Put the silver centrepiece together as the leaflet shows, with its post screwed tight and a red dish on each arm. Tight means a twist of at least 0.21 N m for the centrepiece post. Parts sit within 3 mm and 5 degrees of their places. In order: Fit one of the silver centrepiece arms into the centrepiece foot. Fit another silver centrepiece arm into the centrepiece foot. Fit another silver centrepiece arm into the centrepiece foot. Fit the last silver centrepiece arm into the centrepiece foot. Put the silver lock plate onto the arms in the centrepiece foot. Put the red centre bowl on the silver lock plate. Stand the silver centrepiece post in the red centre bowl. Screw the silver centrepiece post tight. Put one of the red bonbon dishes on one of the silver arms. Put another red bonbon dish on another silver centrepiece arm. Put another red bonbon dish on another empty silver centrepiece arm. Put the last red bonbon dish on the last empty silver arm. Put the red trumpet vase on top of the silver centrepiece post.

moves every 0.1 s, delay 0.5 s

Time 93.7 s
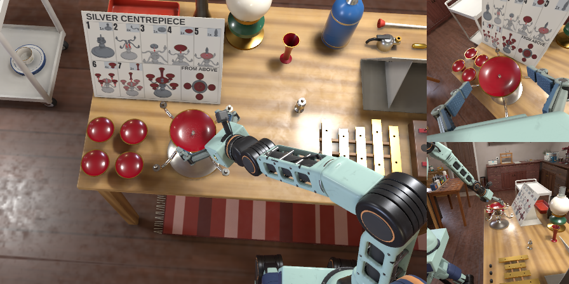C571 R492791361449570550570500572138e573679285

R512485533492504501460
R517488539489505501460
R522497543487506501460
R527507542487507500468e508515531
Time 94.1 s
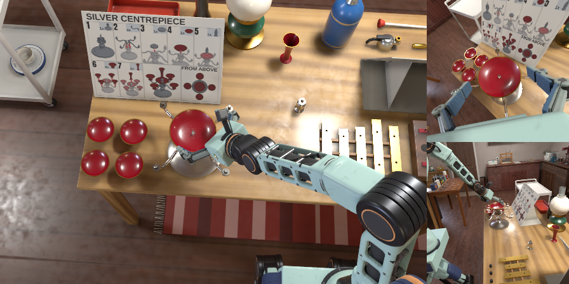C571 R493790362449571549570501572134e574679285

R533512538486508499500e505515528
R538512531486508498500e505515524
R545510523486509497500
R550509516486509496500
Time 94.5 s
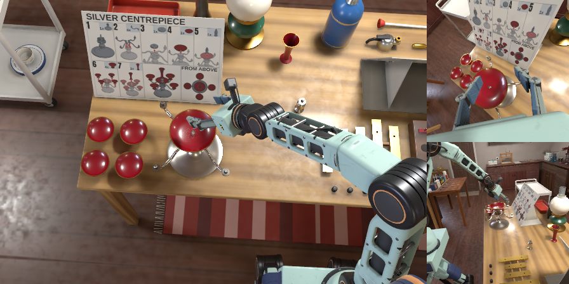C571 R498784376451576542574511566080e580681292

R551506509487509494500
R553505505488510492500
R553506503488510491500
R552510503489510490500
